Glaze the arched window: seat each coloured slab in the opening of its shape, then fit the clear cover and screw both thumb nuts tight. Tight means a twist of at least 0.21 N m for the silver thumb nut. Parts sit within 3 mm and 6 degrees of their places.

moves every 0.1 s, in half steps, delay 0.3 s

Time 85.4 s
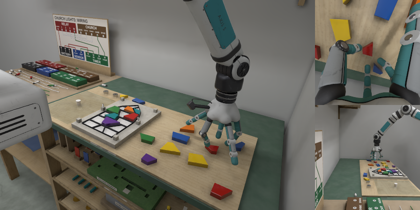C526 R554595383500600499590500544056t500464646i612464629m522529647r479529646l387463629e489461353

Ri502499498l498500498
hold
Ri502500498m500501500l496499496
Rl496499496
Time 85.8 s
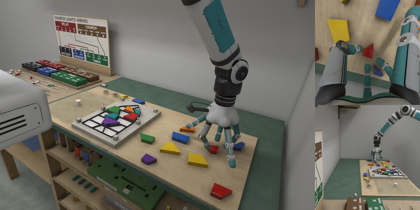C526 R554598383500600499590500544050t500467645i609464633m519526646r481527646l391464633e489462353

Rt500501500i501500499m499499500r501499500
R498504500502500502500t500504500m497496500r503496500
R496510502t500508500m495493500r505493500
R496516500t500510500m494491500r506492500l496498496
R496518500t500511500m493490500r507491500
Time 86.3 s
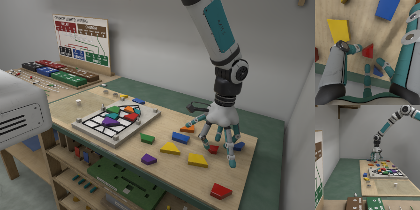C526 R554598383500600499590500544052t500466646i612464629m520528646r480528646l391465633e489462353

R498514500t500511500m493490500r507491500
R498508500t500501499m498498499r501498499
R498504498t500501498i497501503m499499498r501499498l499500499
Rt500501498i495501505
